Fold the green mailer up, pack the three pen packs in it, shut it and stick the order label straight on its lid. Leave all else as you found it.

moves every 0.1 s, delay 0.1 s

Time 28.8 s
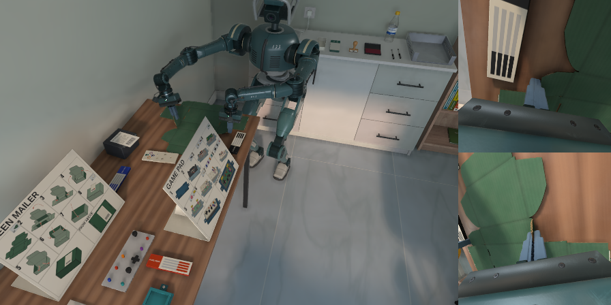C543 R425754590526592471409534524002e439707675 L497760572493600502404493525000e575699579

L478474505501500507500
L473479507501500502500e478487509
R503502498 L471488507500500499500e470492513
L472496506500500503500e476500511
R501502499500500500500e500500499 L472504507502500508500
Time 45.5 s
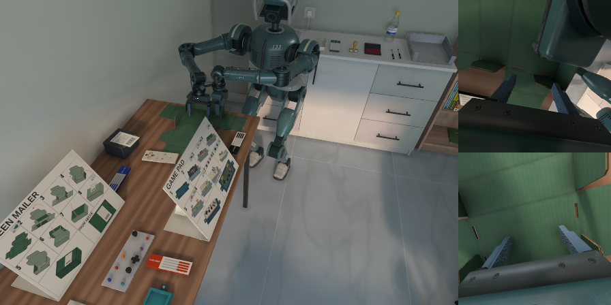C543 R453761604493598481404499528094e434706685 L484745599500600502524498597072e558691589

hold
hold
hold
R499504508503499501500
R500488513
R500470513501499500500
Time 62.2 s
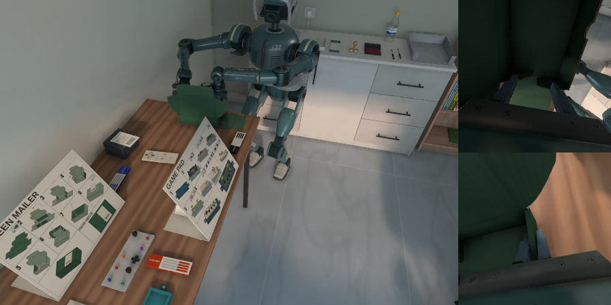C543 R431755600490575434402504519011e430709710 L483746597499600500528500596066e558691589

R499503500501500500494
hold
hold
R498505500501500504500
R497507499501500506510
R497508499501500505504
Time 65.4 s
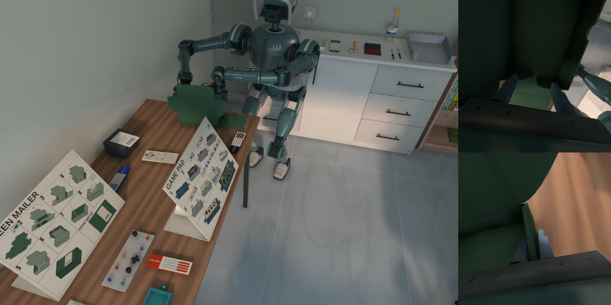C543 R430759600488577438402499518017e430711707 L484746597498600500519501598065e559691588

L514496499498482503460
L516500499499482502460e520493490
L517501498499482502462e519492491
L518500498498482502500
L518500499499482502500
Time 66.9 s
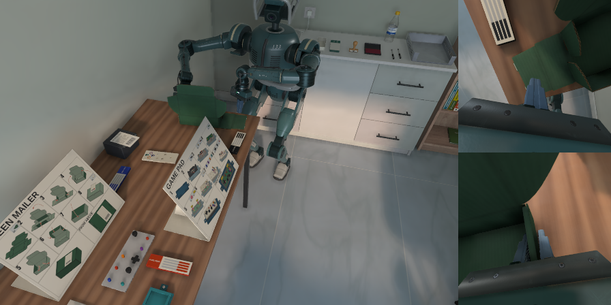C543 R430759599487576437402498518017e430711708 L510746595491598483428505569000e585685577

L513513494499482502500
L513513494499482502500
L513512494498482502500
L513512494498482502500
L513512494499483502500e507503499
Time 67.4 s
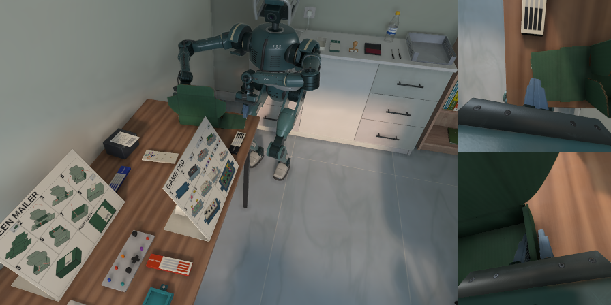C543 R430759599487576437402498518017e430711708 L518753592492597478409502540000e590688575

L511511494499486501500e506502499
L508509496499489501500e505503499
Le504502499
L500502498500498500500
L499501499
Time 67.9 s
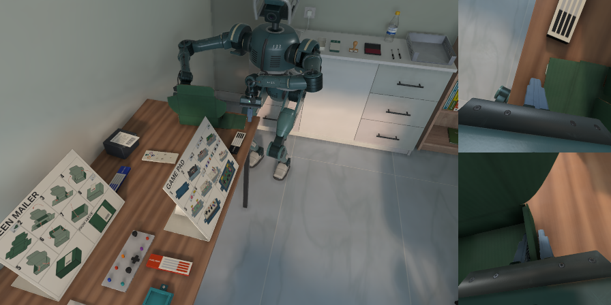C543 R430759599487576437402498518017e430711708 L524757590495596474402500518000e593689574

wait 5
L498502499
hold
hold
hold
L495510500501499500500
L492516501501498500500
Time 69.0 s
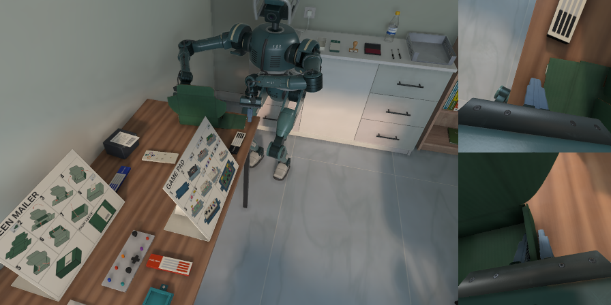C543 R430759599487576437402498518017e430711708 L523757590495596474402500518000e593689574

L489513501
L488505501
L487502501
L490500500
L492497499501500505500
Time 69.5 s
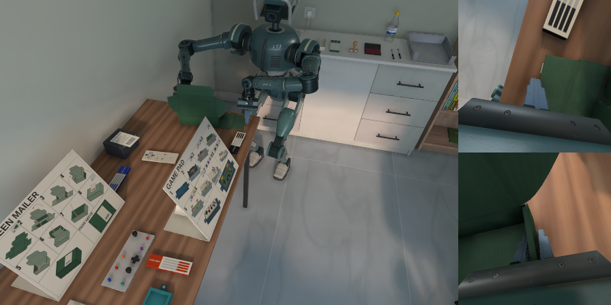C543 R430759599487576436402498518017e430711708 L520760591497597474401501516000e588692575

R499517498 L493494499502500510500
L493490500502500515500
L491487501503500518500
L489486501503501520500e528501499
L486487501503501520500
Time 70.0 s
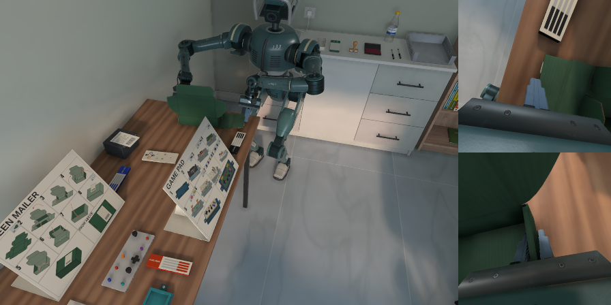C543 R430759599487576437402498518017e430711708 L519757591480595477403484515000e597692574

L483490502503500520500
L479493502503500520500
L477497500503500520500
L478498498503500519500
L480503496502500517500
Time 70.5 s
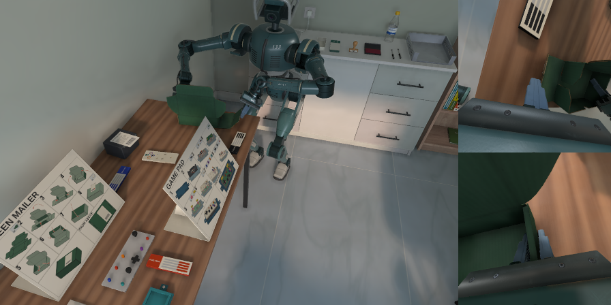C543 R430759599488576437402499517017e430711708 L511751592448584482414450513000e608697573

L483509495501500514500
L487512494500500506500
L493513492498499498512
L498505493495498494500e485493499
L497496495493496492526
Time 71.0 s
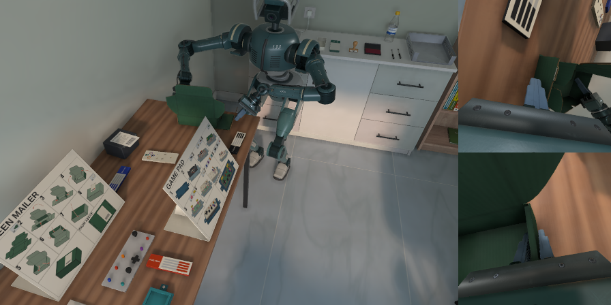C543 R430759599488576437402499517017e430711708 L505755589435574483424436512001e610705574

L491486498490493493500
L485481500488492495523
L478481502487492497500
L473484502487492499509e452489505
L468489503487492498500e448490509
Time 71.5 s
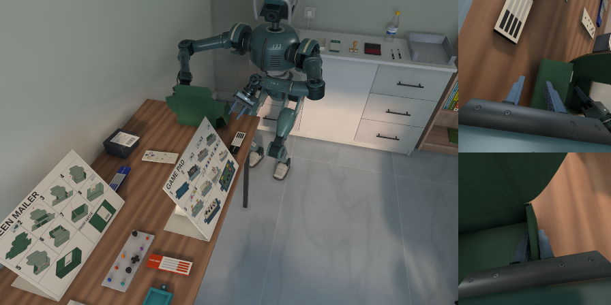C543 R430759599487576437402498518017e430710708 L500747589445575463417446513042e595699574

L465494503488493496500e445493514
L466500502489495492500e447492518
L473503500491497489500
L485503499495498492500
hold
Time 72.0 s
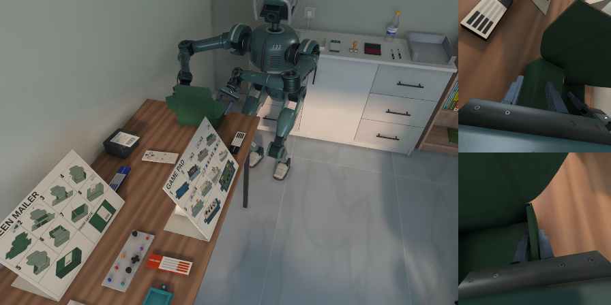C543 R430759599487576437402498518017e430711707 L484744592457569442411457515044e568694582

L498503498
hold
hold
hold
L491510491498502492496
L486517484496504484490
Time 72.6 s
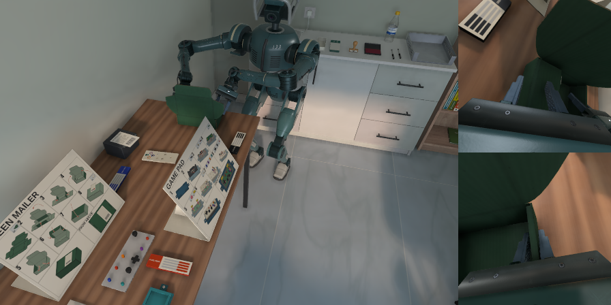C543 R430759599487576437402498518017e430711707 L482744592459569440410460515044e566694583

L490519486497504481500
L499517493498502482495
L501516496497500482500
L501518497497500483497
L501515498498500485500e484500513
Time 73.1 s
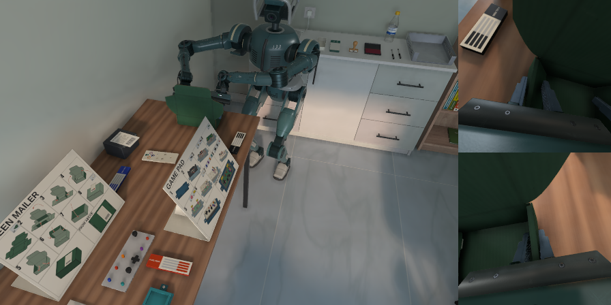C543 R429759599486576437402498519017e430711707 L479751588481574435402493520028e556694590

L501513498499500488488e487500511
L501508498500500496500e498501502
L501507498502500503490
L502507498503499504490
L503507498503499503490
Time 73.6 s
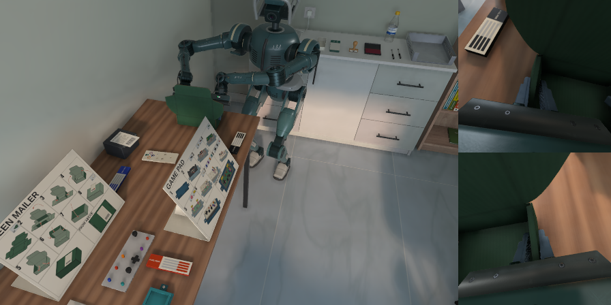C543 R429759599486576437402498519017e430711707 L480753588484573434402498521018e553694593

L502507498502500501492
L501507499502500499493
L500507499502500498493
L500507499502500498493
hold
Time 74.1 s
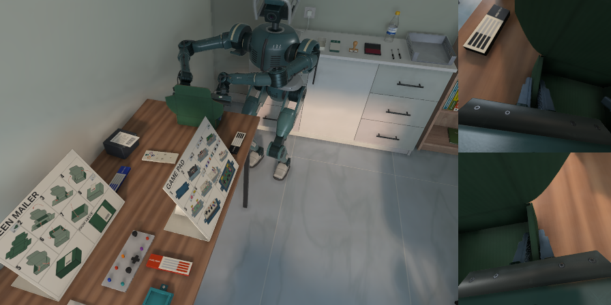C543 R429759599486576437402498519017e430711707 L481753588482573435402494521013e555694591

hold
hold
L498506500501501495510
L497506500501502493507
L497509500501502493500
L499509499500500494500
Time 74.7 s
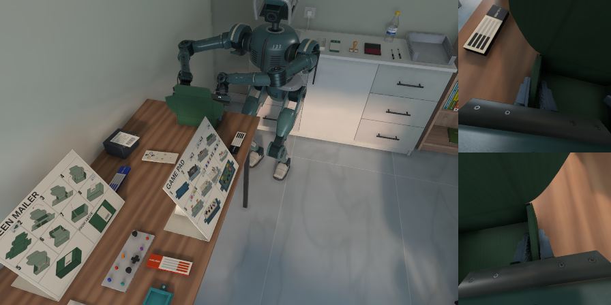C543 R429759599486576437402498518017e430711707 L480754588484574435403498522022e554694592

L500508499500500497497
L500508499501500499490
L500507500502500502491
L499506500502500503492
L498506500502500502493
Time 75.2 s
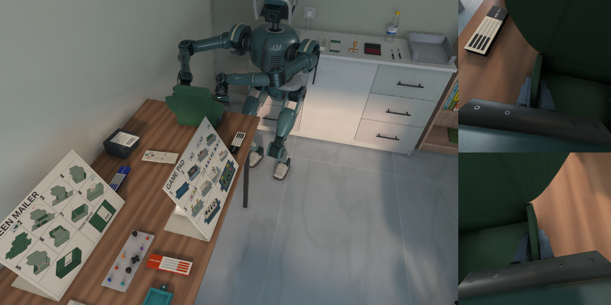C543 R429759599486576437402498518017e430711707 L481754588485574434403500522014e554695592

R502517499 L497506500501501501495
L496506501501501500495
hold
L496506501
hold
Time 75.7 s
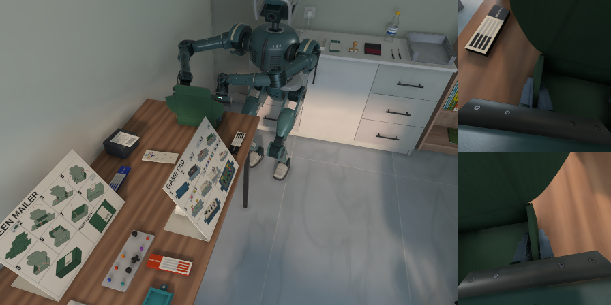C543 R429759599486576437402498519017e430711707 L481754587485574434402499522009e554695592

L496508501501501499500
L496510500501501498510
L496513500501501499506
L496516500
L499513497
L499517496501500500492
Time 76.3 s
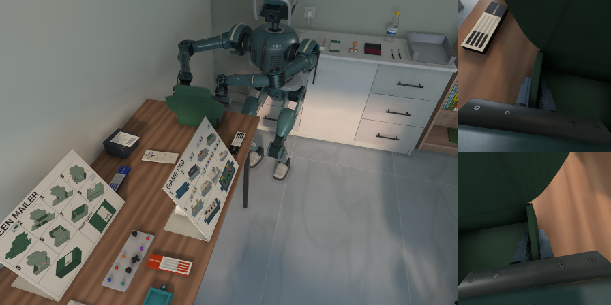C543 R429759599486576437402498518017e430711707 L481756588485574435403501523017e553696592

L499518496501500500492
L498518496501501500503
L498518496500501499500
hold
L498515496
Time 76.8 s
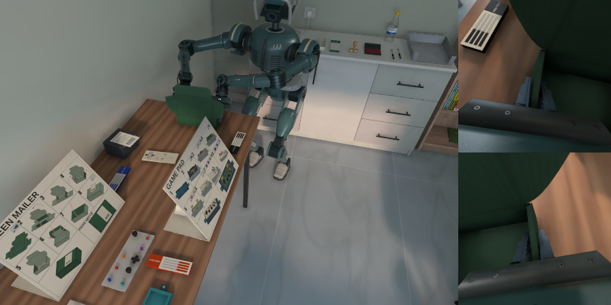C543 R429759599486576437402498518017e430711707 L481757588485575436403499523017e554697592

hold
L498517494
L498519494
L499522493497499499500
L499524492
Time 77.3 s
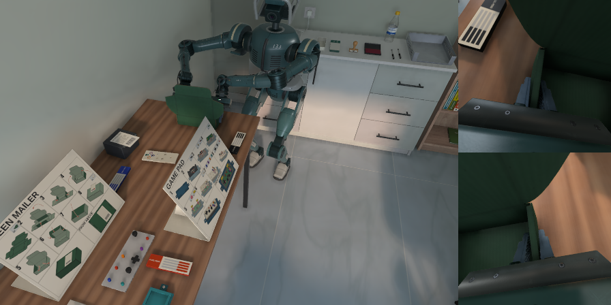C543 R429759599486576437402498518017e430711707 L481757588484576437403499524017e555697591

hold
hold
hold
hold
hold
L499513494e494501504
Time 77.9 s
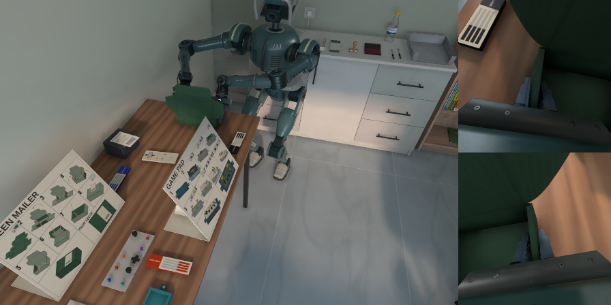C543 R429759599486576437402498518017e430711707 L481758588484577438403499524017e555697591

L500505497495498499497
L499503498
L499504498496499500497
hold
L498505498496500500497
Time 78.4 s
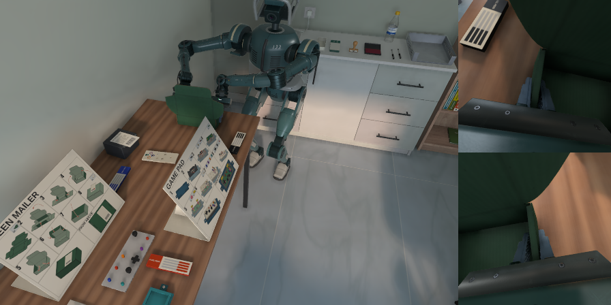C543 R429759599486576437402498518017e430711707 L481757588485577438403500522013e554696592

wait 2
L498506498
L498508498
L498512497
L498516496
L497520495
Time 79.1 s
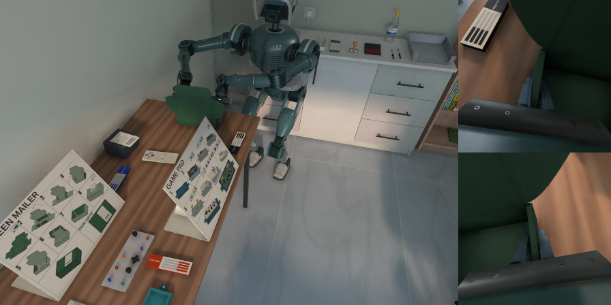C543 R429759599486576437402498518017e430711707 L481757588486577437402500522013e554696592

L497524494497500500503
L497525494
hold
L498523493
hold
hold
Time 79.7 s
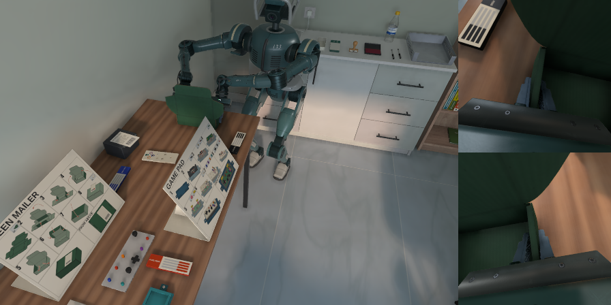C543 R429759599486576437402498518017e430711707 L481758588484577439403498523016e555697591

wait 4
L499512495
L500502498495499499484
L499500498
hold
L497501499
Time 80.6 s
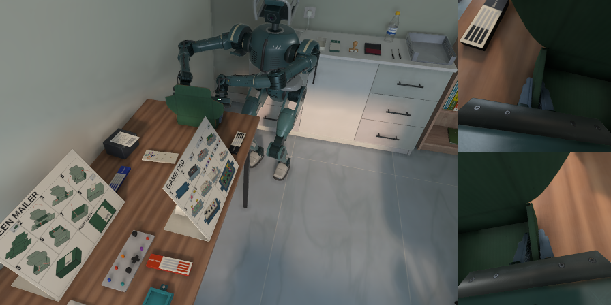C543 R429759599486576437402498519017e430711707 L481758588486578438402500522010e555697591

hold
L496502499
L496504498
L496508497495501500500e493501505
L497512496495501498500e493502505
L497516495e492505506
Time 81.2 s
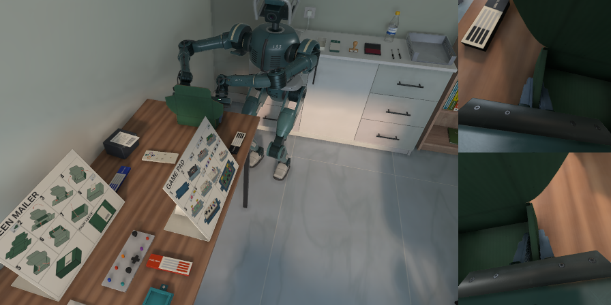C543 R429759599486576437402498519017e430711707 L481758588487577438402500522009e554697592

L497520494494501498507
L497521494
L497522494
hold
L497523494496500499510
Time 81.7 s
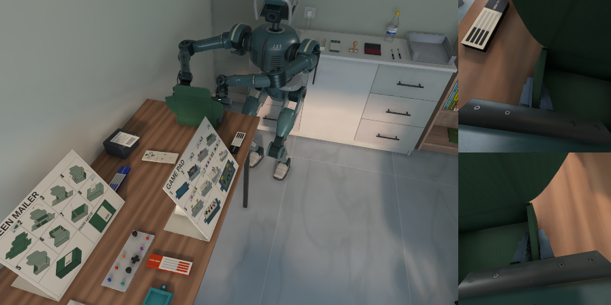C543 R429759599486576437402498519017e430711707 L481758588487577437403501522010e554696592

L496523494496500500507
L497522494
hold
hold
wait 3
R497510501497502499503 L498509496494498500504
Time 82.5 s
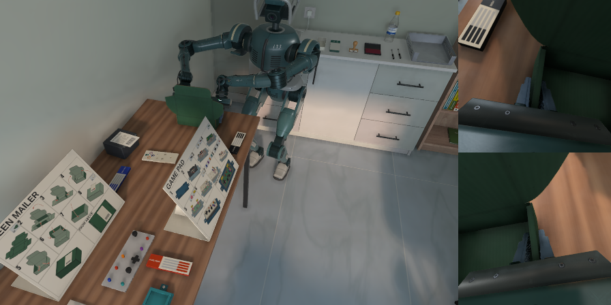C543 R429759599486576437402498519017e430711707 L481758588485578439403500524017e554697591

R493502503497505499524 L499497498495498500526
R492491503 L499486499
R495482501497502500500 L499478499
R499483499 L500483500496499501500
hold
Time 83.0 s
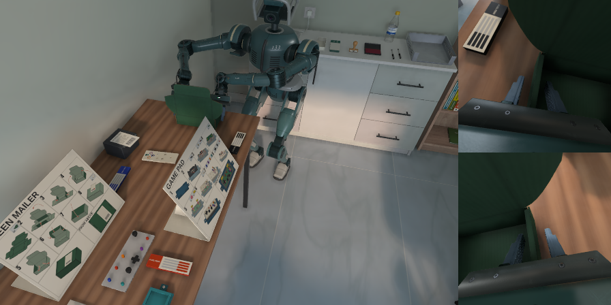C543 R427755600484576437403499523041e430710709 L480753588486576437403501523043e554694592

hold
hold
hold
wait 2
R501500501 L501501501
hold
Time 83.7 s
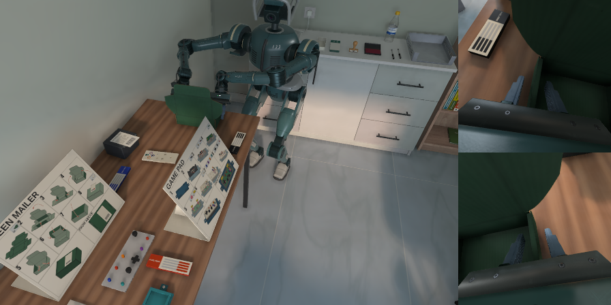C543 R427753600484575436403499523041e430709709 L481751588485574435402500522043e554693592

L501501500
R499501500
hold
R500500501501500500500 L500500501501501500500
R500493507506498500500 L501494505505503498500
R501484513512495501500 L501487510509504495500
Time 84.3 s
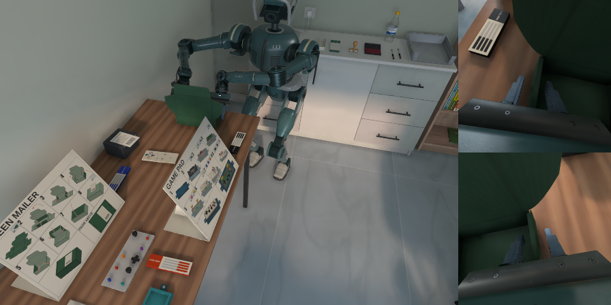C543 R428753601484576437403499523041e430709709 L481751589485575436403500523043e555693591

R503479517516493501500 L502482513512506494500e504487498
R505481518516492501500 L504481513514507493528
R505486516511489500500 L512483511514506494500
R504492512505486499487 L522486508513503495500
R504496508500484497500 L535490503511501496500
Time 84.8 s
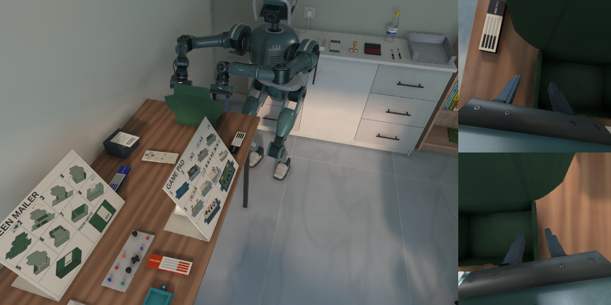C543 R430743609493589454400495506041e429703708 L485742595489589456406505534062e559688589

R504498506497482496500 L545494499510500497500
R504499506496482495500e500501511 L549497496509499498500
R504499505495482496500e500500509 L547498492508498498500
R504500506496482496500e500502507 L536502481509498498500
R505500506496481496500e500503504 L523506468510498498500
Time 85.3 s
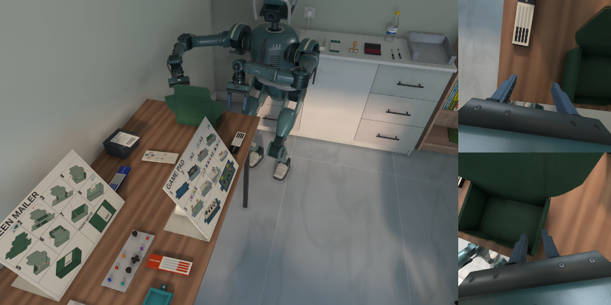C543 R432742612515586450404501473028e429703713 L508739592493596472406503534071e579687578

R505500505495481495500 L508508458509498498500
R505500505495482495500 L498508455508498498500
R504501506496482496500 L494509455508499498500
R505500506496481496500 L494509454508499499500
R506500506496481496500 L494510454507499499500e486503503
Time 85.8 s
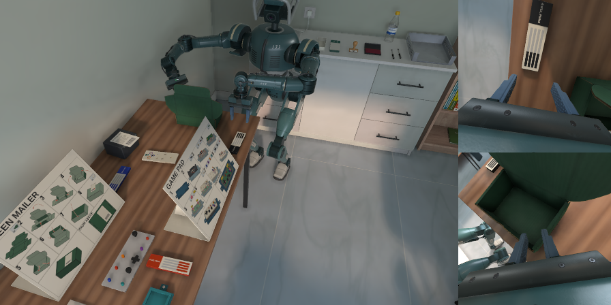C543 R435742615539579453419505442028e430705714 L510743569497599489405501532071e587693575

R506501506496481496500 L494510455506499498500
R505501506495482496500 L495512466505499499500
R505501506495482496500 L497514479505499499500
R506500506496482496500 L498510490
R505500506496482496500
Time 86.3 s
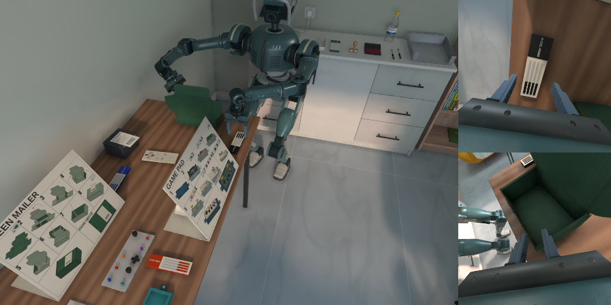C543 R438742618559572464444504417028e430709709 L507749552500600501405500531071e578696578

R505501506496481495500e502501483
R505501506496482496500
R504500505496485497500
R504500504497488497500
hold
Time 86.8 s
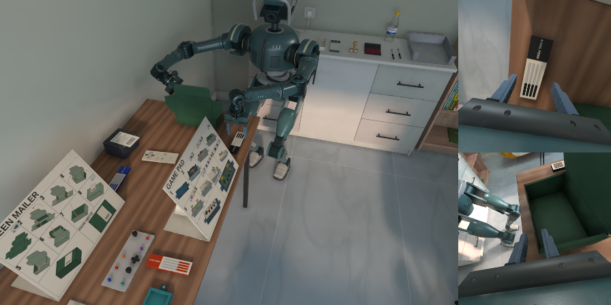C543 R441742621573565480473501404028e431710701 L507749551500600500405500531071e577696578

R501500500500498500500
R500500500
hold
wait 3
R500499500 L499499500
hold
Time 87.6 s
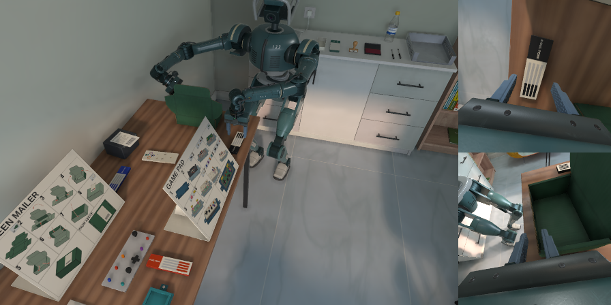C543 R441743622574565482476500403028e431711699 L507749551500600500405500531071e577696578

hold
hold
R508513497500500500497 L501511497500499500489
R514525494 L501521495
R511521495500500499492 L501526496
R504508498500500499474 L500522499
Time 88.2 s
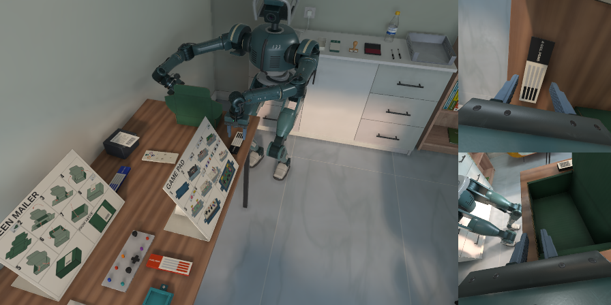C543 R444748620574565482476500403025e432713699 L507753550500600500405500530060e576699578

L500515500
R500500500 L500508500
hold
hold
hold
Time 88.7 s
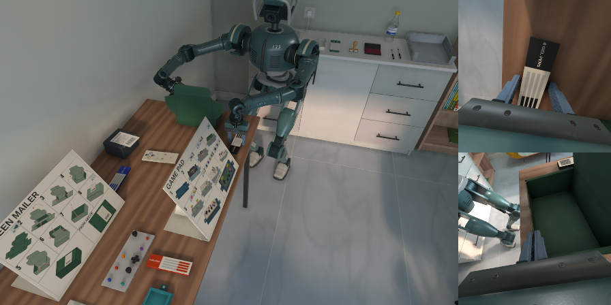C543 R445750620575564482477501403002e432714699 L507760550500600500405500530060e576702579

L500500500500500500491
hold
hold
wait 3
L500500500500500500497
L500500500500500500496
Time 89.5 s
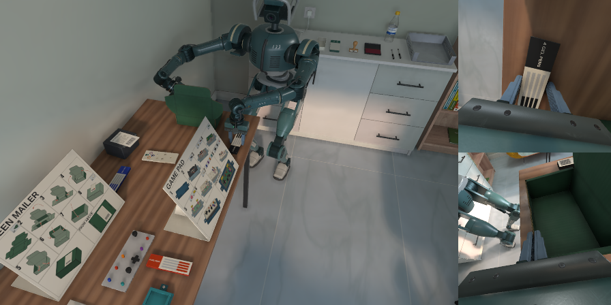C543 R445750620575564482476500403002e432714699 L507760550500600500405500530051e576702579

hold
L500500500500500500497
L500496500
L500487500
L500475499500500500496
L500464499500500500509
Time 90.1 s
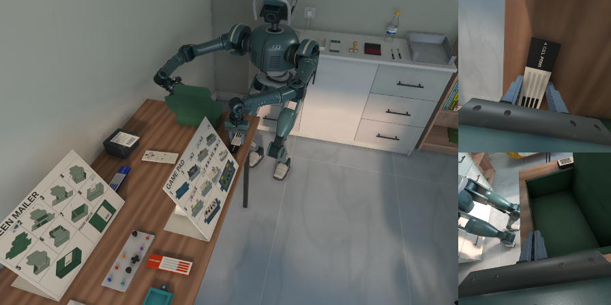C543 R445750620575564482476500403002e432714699 L507758550500600500405500530046e576701579

L500468500
L500484500
hold
hold
hold
